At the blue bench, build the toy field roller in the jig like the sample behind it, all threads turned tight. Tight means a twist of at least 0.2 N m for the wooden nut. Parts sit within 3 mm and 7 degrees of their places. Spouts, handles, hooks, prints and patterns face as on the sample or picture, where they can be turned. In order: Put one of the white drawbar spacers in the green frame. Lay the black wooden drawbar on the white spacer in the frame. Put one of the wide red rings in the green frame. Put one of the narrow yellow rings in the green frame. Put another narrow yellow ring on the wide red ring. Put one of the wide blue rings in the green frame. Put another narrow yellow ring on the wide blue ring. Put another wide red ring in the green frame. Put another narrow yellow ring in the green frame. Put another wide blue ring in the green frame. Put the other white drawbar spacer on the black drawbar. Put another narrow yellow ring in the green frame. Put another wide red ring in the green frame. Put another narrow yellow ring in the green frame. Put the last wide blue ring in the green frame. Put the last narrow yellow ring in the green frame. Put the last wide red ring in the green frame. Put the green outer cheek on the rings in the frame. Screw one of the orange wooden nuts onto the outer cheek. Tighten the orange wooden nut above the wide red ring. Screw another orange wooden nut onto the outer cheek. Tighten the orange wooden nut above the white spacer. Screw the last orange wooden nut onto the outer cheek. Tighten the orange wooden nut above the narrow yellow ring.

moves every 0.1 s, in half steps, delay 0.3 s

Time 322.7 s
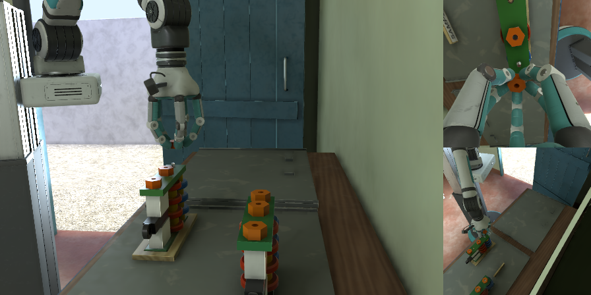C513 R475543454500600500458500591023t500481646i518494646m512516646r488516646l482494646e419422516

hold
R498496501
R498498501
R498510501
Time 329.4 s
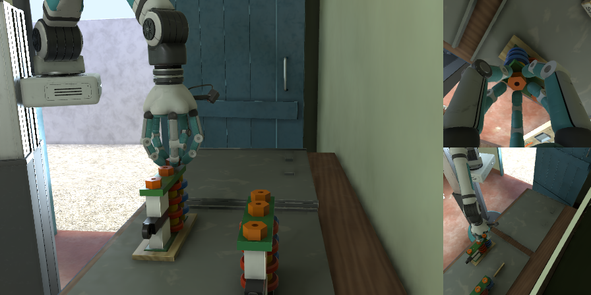C513 R474552453500600500469500405035t500475646i524492647m515521647r485521647l476492646e421426513

R498498504500398500500
R498498501500398500500
R498498501500398500500
R498498501500398500500
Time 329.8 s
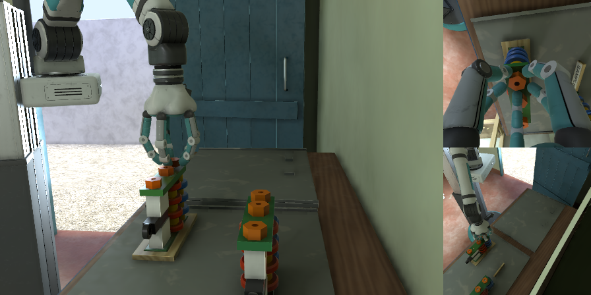C513 R474552453500600500546500411035t500475646i524492647m515521647r485521647l476492646e421426513

R498498501500396500500
R498498501500396500500
R498498501500398500500
R498498504500398500500
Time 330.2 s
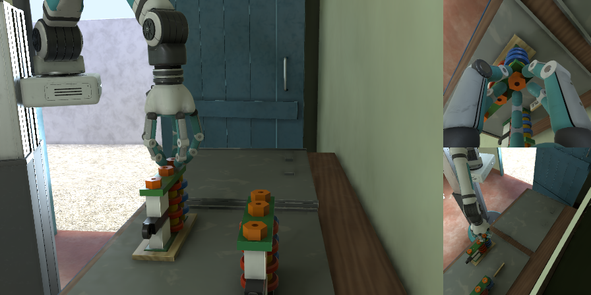C513 R474552453500600500598500480035t500475646i524492647m515521647r485521647l476492646e421426513

R498498504500398500500
R498498501500398500500
R498498501500396500500
R498498501500396500500
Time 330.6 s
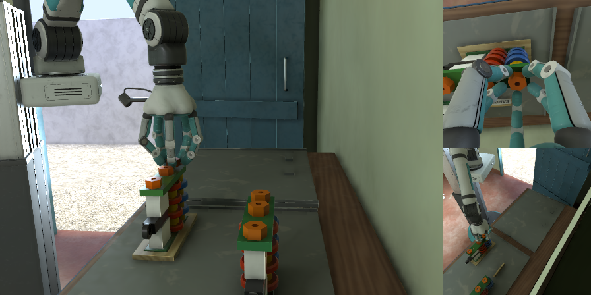C513 R474552453500600500588500547035t500475646i524492647m515521647r485521647l476492646e421426513

R498496501499398498500
R499496503499398498500
R497498502500398500500
R498500501500410500500
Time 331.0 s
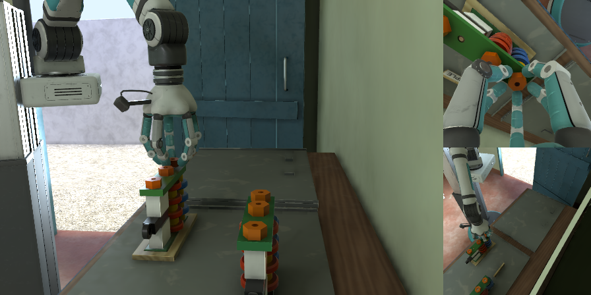C513 R474552453500600500528500596035t500475646i524492647m515521647r485521647l476492646e421426513

R498498501500450500500
hold
R499498503500498500500
R498498501
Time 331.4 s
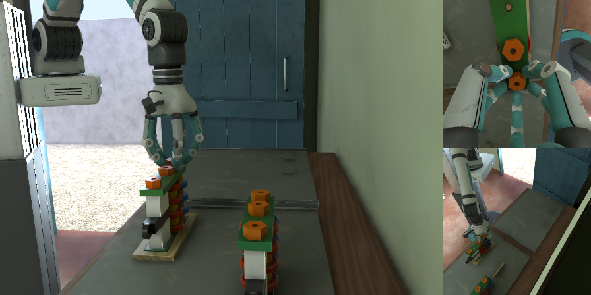C513 R474552453500600500456500590035t500475646i524492647m515521647r485521647l476492646e421426513

hold
R497500502t500502500i498501500m499497500r502497499l502501500
R498504504t500504500i495502500m497495500r504495499l504502500
R499506503l504501500
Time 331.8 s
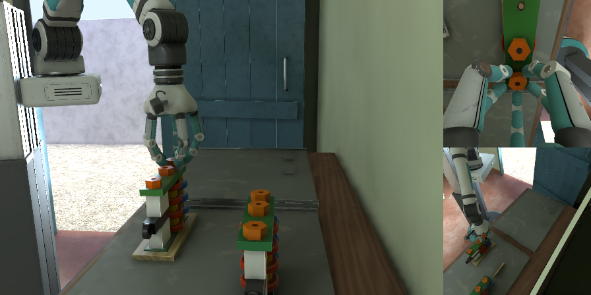C513 R474552453500600500450500586035t500475646i524492647m515521647r485521647l476492646e421426513

Rt500504500i495502500m497495500r503496500l505501500
R498498501500504500500t500499500i495501500m497496500r502497500l505501500
R498496501500510500500t500501500i497501499m498498499r501498499l502501499
R498498501499526498500t500505498i493502496m496494496r504494496l506502496
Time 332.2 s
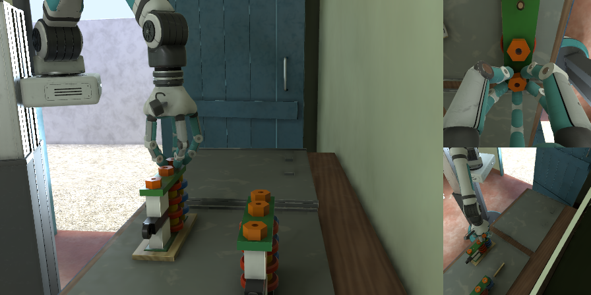C513 R474553453500600500450500586026t500478646i521494647m512517647r488517646l479493647e421427512

R498498501499560498500t500508496i489504493m493491493r506491494l511503494
R498498501500590500500t500508496i489504493m493490493r507490493l512503493
R498498501500602500500m493491494
R498496501500602500500
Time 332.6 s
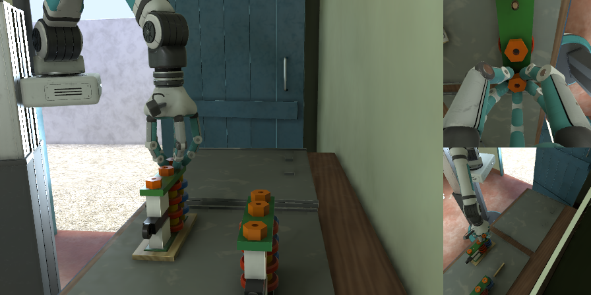C513 R474553453500600500465500594023t500479646i518494647m511515647r489516646l480494647e421427512

R498496501500602500500i490504495r505491495
R498496501500604500500
R498496501500604500500
R498498501500602500500
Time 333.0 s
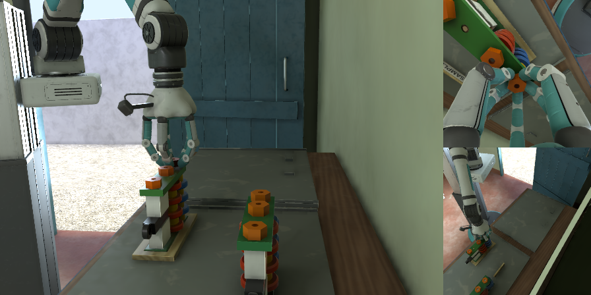C513 R474553453500600500539500592022t500480646i518494646m511514646r490515646l480495646e421427512

R498498501500602500500
R498496501500604500500
R497496502500604500500m492493495l512502495
R497496502500602500500
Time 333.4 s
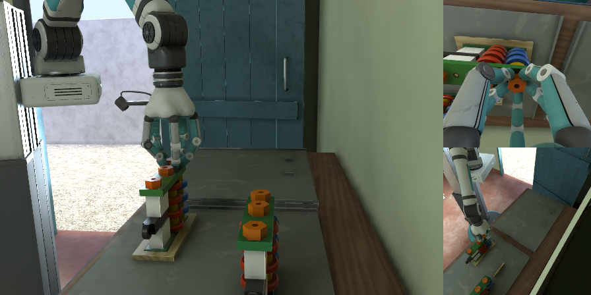C513 R474553453500600500593500537022t500480646i518494646m511514646r490515646l480495646e421427512

R499496503500602500500
R499496503500602500500
R498498501500604500500
R498496501500604500500
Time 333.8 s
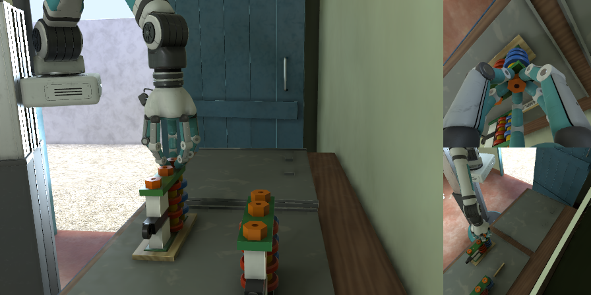C513 R474553453500600500591500460022t500480646i518494646m511515646r489515646l480494646e421427512

R498496501499602498500
R498496501499602498500
R497496502500604500500
R498498501500604500500
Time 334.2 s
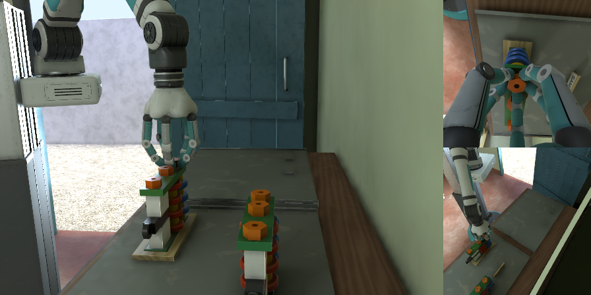C513 R474554453499600500544500410022t500480646i518494646m511515646r489515646l480494646e422427512

R498496501499602498500
R498496501499602498500
R498498501500604500500
R498498501500604500500
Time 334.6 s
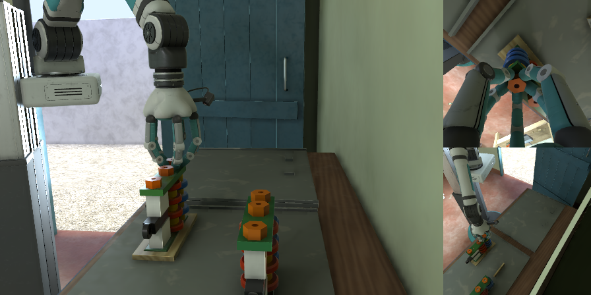C513 R474554453499600500467500405022t500480646i518494646m511515646r489515646l480494646e422427512

R498496501500602500500
R498496501500602500500
R498498501499602498500
R497498502499604498500
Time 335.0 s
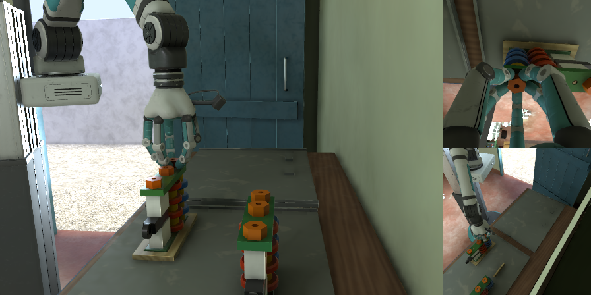C513 R474554453500600500410500457022t500480646i518494646m511515646r489515646l480494646e422427512

R497496502500600500500
R498496501500566500500
R499496503498526501500
hold
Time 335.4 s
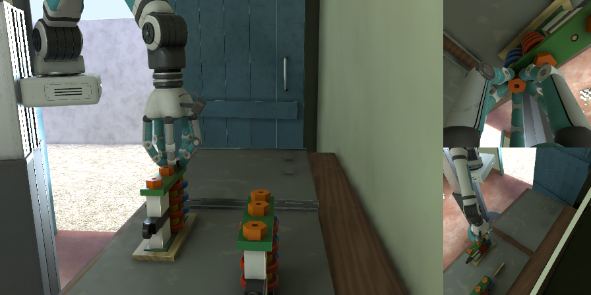C513 R474554453500600500406500533022t500480646i518494646m510515646r489515646l480494646e421427512

R498498501500500500500
hold
R498496501t500506497i493504496m494493496l511502495
Rt500503499i497502498m498497498r502496498l505501498
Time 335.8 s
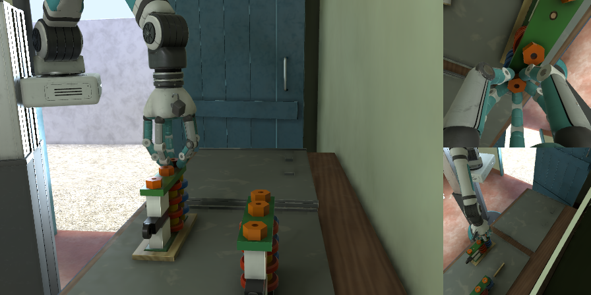C513 R474554453500600500420500560022t500480646i518494646m510515646r489515646l480494646e422427512

Rt500499500i500499500m500501500r500501500l499500500
Ri500499500
R498496501500498500500t500499500i501499500m500501500r499500500
R498496501500494500500t500499500m501500500r499500500l500499500
R498494501500484500500t500498500i502499500m501501500r499501500l498499500
R498494501500454500500t500497499i503499499m502502499r498502499l497499499
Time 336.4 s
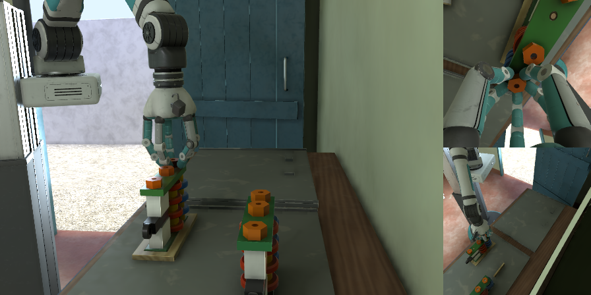C513 R474553453500600500420500559026t500478646i519494646m511516647r488517646l478494647e421427512

R498494501500420500500t500499499r499502499
R498494504500402500500i501500500
R498494504500398500500t500500501i502500500m501502500r499501500
R498496501500396500500i502500501
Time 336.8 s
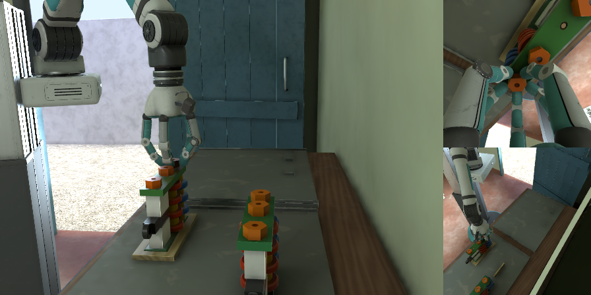C513 R474553452500600500407500537030t500476646i521493646m513518646r487518646l477493646e421427512

R498498501500396500500m501502501r499501501
R497498502500398500500t500499501l500499501
R498498504500398500500t500499500
R498498501500398500500
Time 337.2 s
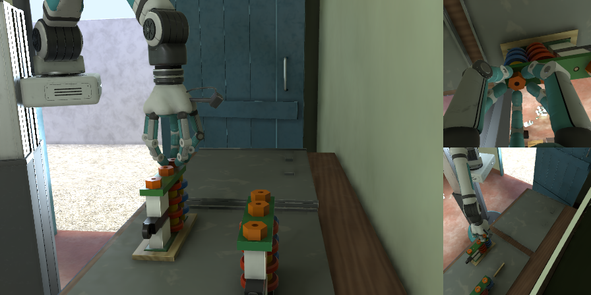C513 R474552453500600500413500451033t500476646i523493646m514520646r486520646l475493646e421426513

R498498501500398500500m501500500
R498498501500396500500
R498498501500396500500
R498498501500398500500
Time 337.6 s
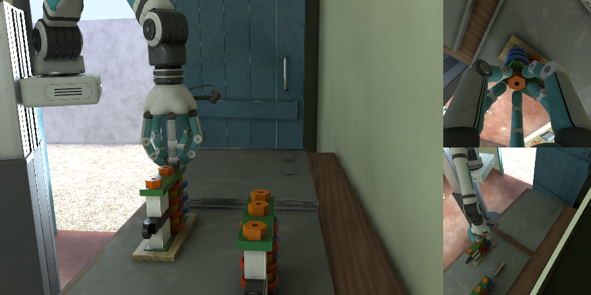C513 R474552453500600500473500404034t500475646i524493646m514520647r485520647l475492647e421426513

R498498504500398500500
R498498504500398500500
R498498501500398500500
R498498501500398500500
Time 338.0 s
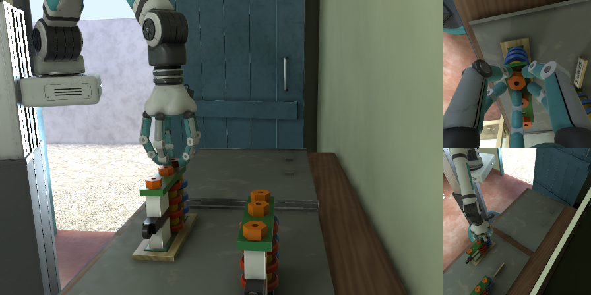C513 R474552453500600500541500409035t500475646i524493646m515520647r485520647l475492647e421426513

R498498501500396500500
R498496501500396500500
R498498501500398500500
R499498503500398500500
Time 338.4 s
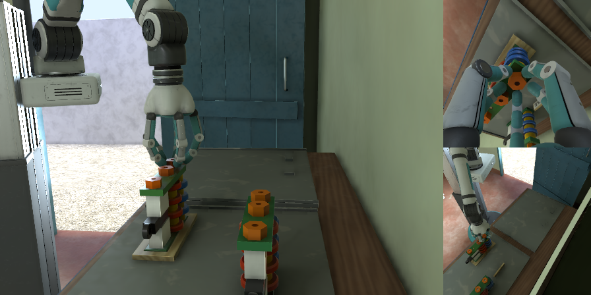C513 R474552453500600500597500474035t500475646i524493646m515520647r485520647l475492647e421426513

R499498503500398500500
R497498502500398500500
R497498502500396500500
R498498501500396500500
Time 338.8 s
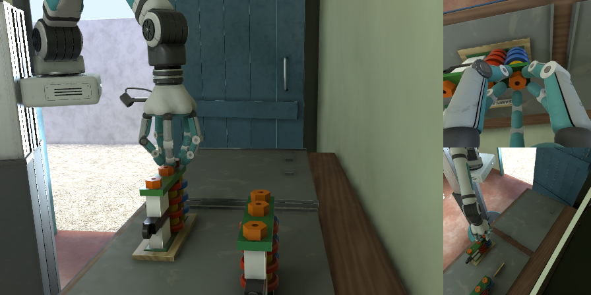C513 R474552453500600500591500542035t500475646i524493646m515520647r485520647l475492647e421426513

R498498501499398498500
R498498501499398498500
R498496501498398501500
R499498503498398501500
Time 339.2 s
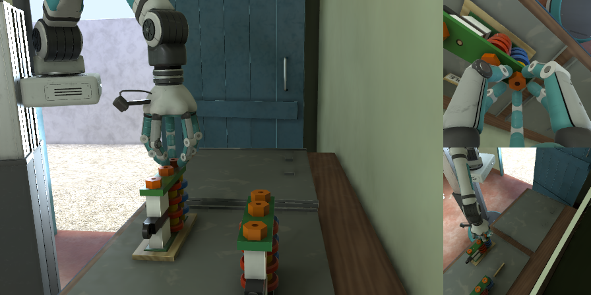C513 R474552453500600500525499597035t500475646i524493646m515520647r485520647l475492647e421426513

R499498503500416500500
R497498502500458500500
hold
hold
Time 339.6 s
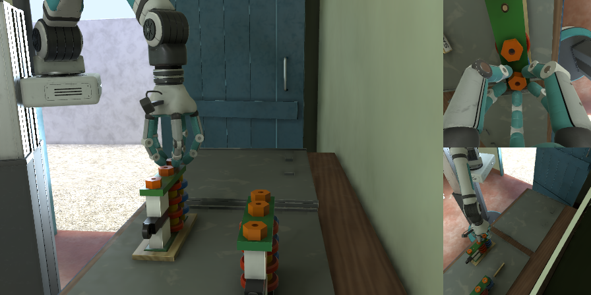C513 R474552453500600500454500589035t500475646i524493646m515520647r485520647l475492647e421426513

hold
R498502501t500503500i497501500m498497500r502497500l504501500
R498508501t500505500i496501500m497496500r503496500l505502500
Ri495501500m497496500r503496500l506502500
Rt500505500i495501500m497496500r503496500l506502500
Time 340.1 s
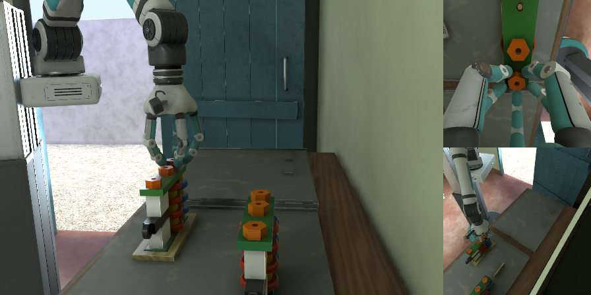C513 R474552453500600500450500587035t500475646i524493646m515520647r485520647l475492647e421426513

R499496503499508498500t500501500i499500500m499498499r501498499l502501499
R499498503500520500500t500503498i495502497m496495496r504495496l506502496
R498498501500552500500t500506496i491504494m493491494r507491494l510503494
R498498501500586500500t500505497i492503495m493493495r505494496l508502496
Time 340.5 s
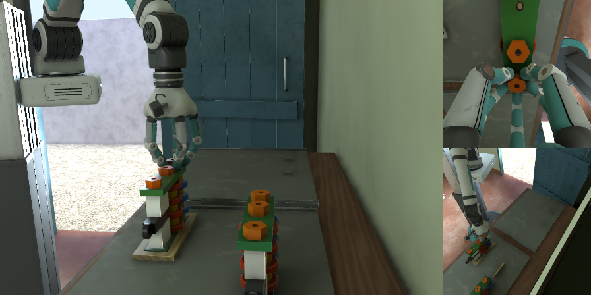C513 R474553453500600500451500587026t500480647i519493647m513517648r487517648l481494648e421427513

R498496501499600498500i493503496r505494496
R498496501499604498500t500505497i491504495m492492494r506492495l509502495
R498496501500604500500t500506497i490505495m491491494r507491495l510503495
R498498501500602500500r507492495
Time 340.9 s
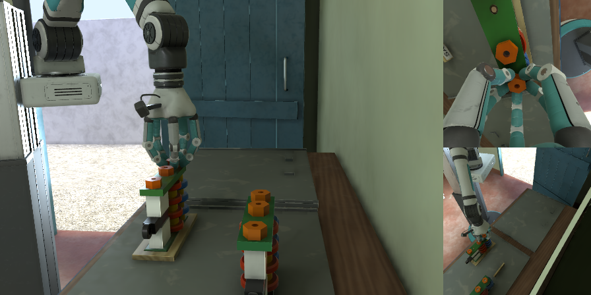C513 R474554453500600500487500599024t500481646i518493646m513516646r488516646l482494646e422427512

R498498501500602500500
R498496501500604500500
R498496501500604500500
R498496501500602500500
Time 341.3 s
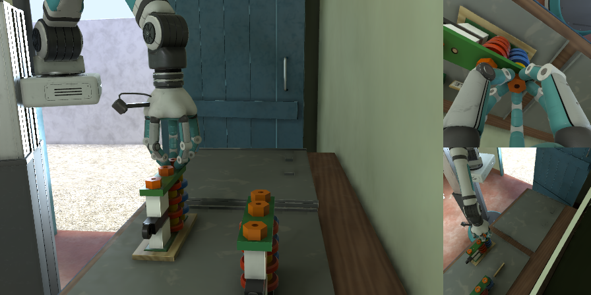C513 R474554453500600500569500573023t500481645i518493646m513516646r488516646l482494646e422427512

R498496501500602500500
R498496501500604500500
R498496501499604498500
R498498501499602498500
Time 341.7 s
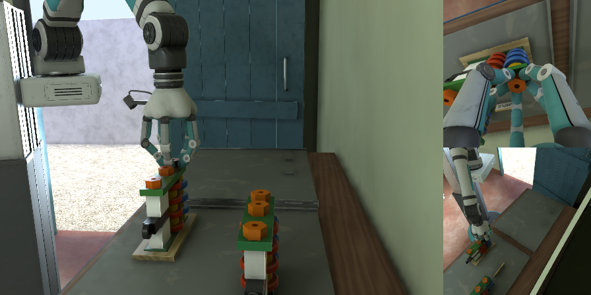C513 R474554453500600500599500512023t500481645i518493646m513516646r488516646l482494646e422427512

R497498502500602500500
R497496502500602500500
R498496501500604500500
R499496503500604500500i490505494m491492494l510502495
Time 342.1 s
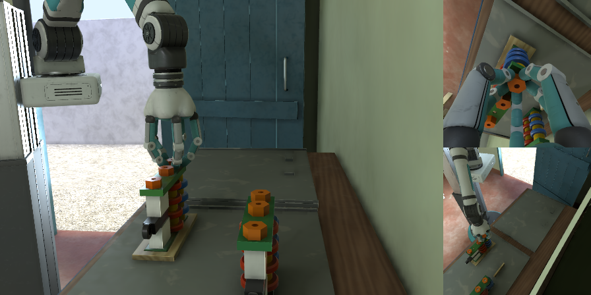C513 R474554453500600500572500430023t500481645i518493646m513516646r488516646l482494646e422427512

R499498503500602500500
R498496501500602500500
R498496501499604498500
R498496501499604498500
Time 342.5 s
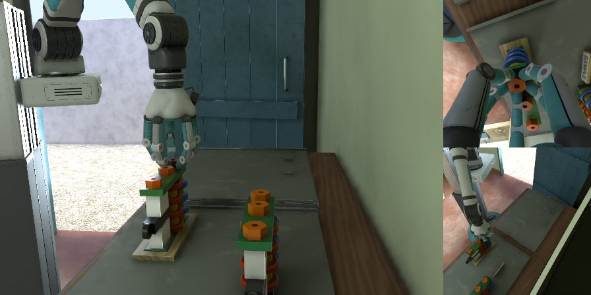C513 R474554453500600500510500401023t500481645i518494646m513516646r488516646l482494646e422427512

R498496501500602500500
R498498501500602500500
R498498501500604500500t500504498i493504496m493494496r506496497l507501497
R497496502499604498500t500505497i492504495m492493495r507495496l508501496
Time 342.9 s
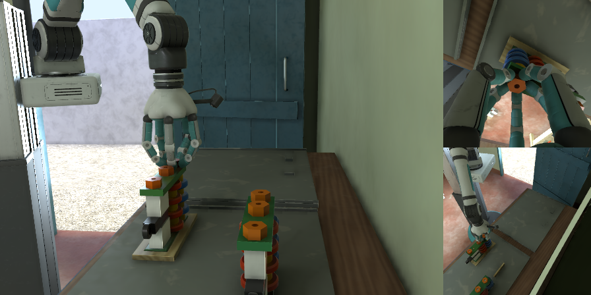C513 R474554453500600500437500423023t500481645i518494646m512516646r488516646l482494646e422427512

R498496501499602498500t500506497i491505494m491492494r508493495l510502495
R498498501500602500500i490505494
R498498501500602500500
R499496503500576500500t500504498i494504497m493495496r506496497l506500497
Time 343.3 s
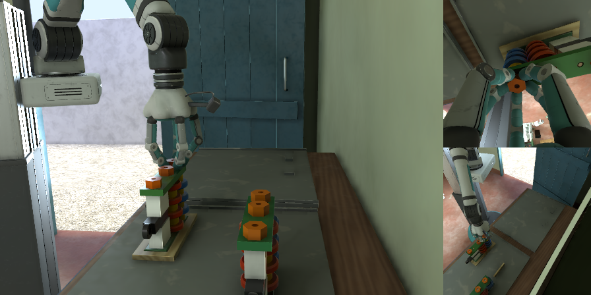C513 R474554453500600500400500500024t500481645i518494646m513516646r488516646l482494646e421427512

R499496503500534500500
hold
hold
Ri492504495m492493495r506494496l507502496
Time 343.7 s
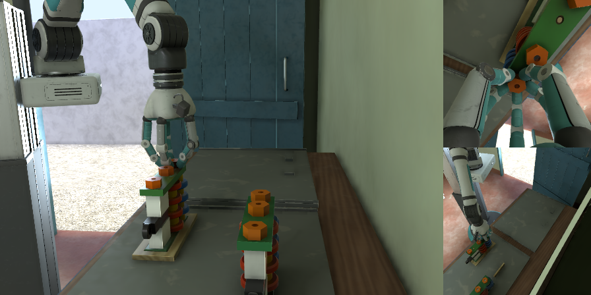C513 R474554453500600501419499559024t500481645i518494646m513516646r488516646l482494646e422427512

Rt500505498i491505495m491492495r507493496l508503496
Ri492504496m492494496r506494496l507502497
Rt500504498i493504496r506495496l505502497
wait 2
Rt500502499i495503498m495496498r504496498l504501499
Rt500501500i499501500m498499500r501499500l501500500
Rt500499500i501500500m500501500r500501500l499500500
R498496504
R498496504499492498500i501500499m500501499r500501499
R498494501500480500500t500499500m501501500r499501500l499500500
R498494501500448500500t500497500i502499500m502502500r498502500l497499500
